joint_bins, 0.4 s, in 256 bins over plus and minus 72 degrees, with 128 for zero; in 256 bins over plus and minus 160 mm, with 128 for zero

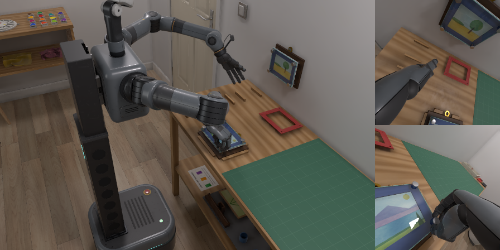R joints 74 82 -95 129 -130 87 -48, 407 -279 856, 0 0 -100, 51 -86 0, 11, tips 16 31 123, 25 60 125, 6 57 124, -13 40 62. L joints 83 55 -82 82 -72 46 -84, 627 -20 1028, -9 -86 -50, -65 -33 68, 27, tips 58 -103 74, 33 -140 101, 6 -153 101, -22 -144 97. Torso joints 644. Base. Camera -223 -1243 1867, 34 71 -61, 91 -42 0

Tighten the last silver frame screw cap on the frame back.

121 111 138 97 167 150 183 0 128 128 128 128 128 128 128 128 128 128 129 125 128 128 128 128 128 128 128 70 128 128 128 128 128 128 128 128 128 128 128 128 128 128 128 128
